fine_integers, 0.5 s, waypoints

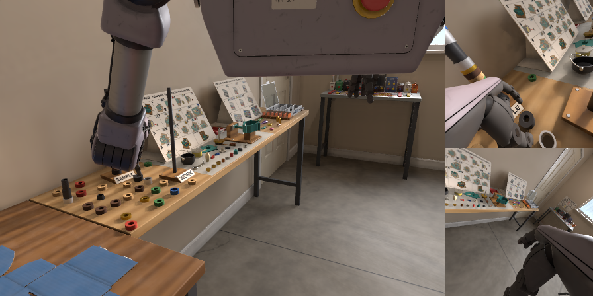R 465 -290 305, 0 0 -100, 100 0 0, 96, tips 15 -12 123, 26 105 124, 5 106 125, -16 106 122, -40 102 103. L 576 438 44, 11 -23 -97, -86 -51 2, 38, tips 15 -10 124, 24 -82 126, 5 -44 75, -11 -40 66, -27 -38 59. Base. Camera -470 116 445, 95 1 -30, 0 -100 -2
46461,-28990,30474,-22200,-22219,-5,9600,1500,-1204,12307,2592,10542,12444,500,10633,12532,-1610,10618,12174,-3972,10202,10319,57602,43816,4428,25905,-14675,3174,3849,1512,-954,12426,2370,-8242,12586,500,-4363,7456,-1131,-4010,6600,-2708,-3776,5928,0,0,0

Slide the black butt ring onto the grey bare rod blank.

46462,-28987,30475,-22199,-22220,-6,9600,1499,-1201,12307,2591,10539,12445,500,10631,12533,-1610,10615,12175,-3972,10200,10320,57900,43830,1837,25905,-14676,3173,1870,1515,-2366,12430,2255,-7037,12588,500,-4364,7467,-1137,-4011,6530,-2711,-3776,5862,17,-2,3
